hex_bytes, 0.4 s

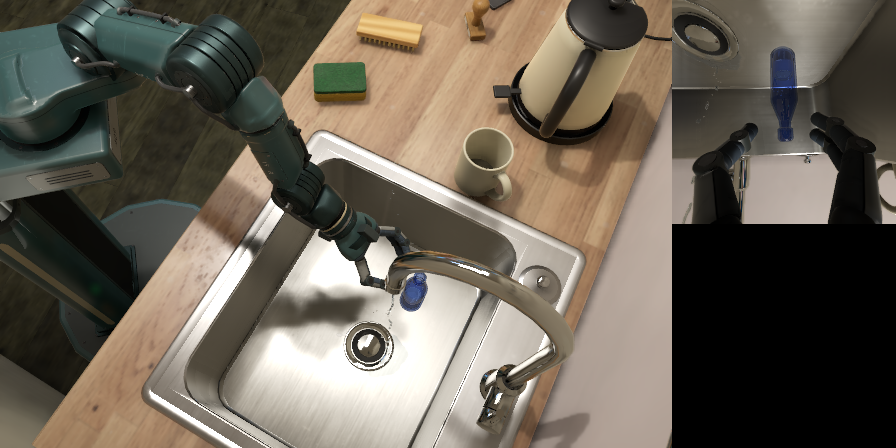R 94 915 329, 67 67 -32, 43 0 90, 53, tips 0 -34 122, 10 33 123, -10 33 123. Camera 1790, 0 91 41, 100 0 0

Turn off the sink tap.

71A7D56D07FE7F380398E8008448008007B58008007BC800
